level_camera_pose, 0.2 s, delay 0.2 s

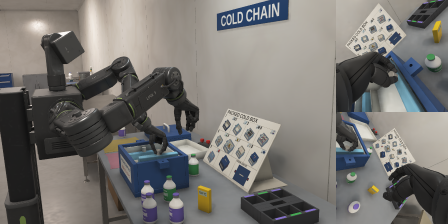R 46 250 1018, 1 100 0, 64 0 77, 34, tips 13 16 105, 20 63 105, 5 62 105, -9 34 55, -18 33 50. L -54 394 1243, 0 100 0, -96 0 -28, 9, tips 11 -28 104, 19 -47 104, 4 -53 105, -8 -36 47, -18 -35 43. Base. Camera 563, -1 18 98, 100 4 0
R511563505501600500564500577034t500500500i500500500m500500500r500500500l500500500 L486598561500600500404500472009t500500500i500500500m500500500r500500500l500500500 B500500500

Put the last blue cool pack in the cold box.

R511563504501600500564500577034t500499499m499500500 L486601561500600500405500470000t503476490i499502499m500521489
